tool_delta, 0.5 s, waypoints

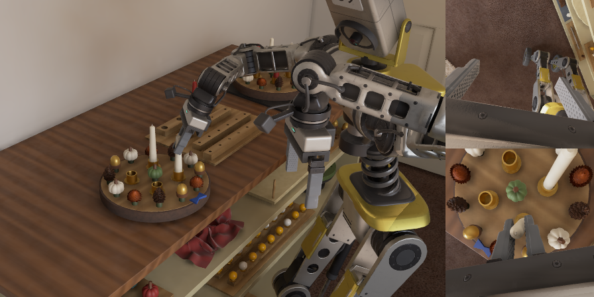R -94 779 1393, -42 91 -8, -18 0 98, 15. L 158 558 885, 0 100 0, -18 0 98, 110. Base. Camera 914, 2 49 87, 100 -3 0

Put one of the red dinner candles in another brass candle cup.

R499500502500500501516 L501500500500500500500 B500500500
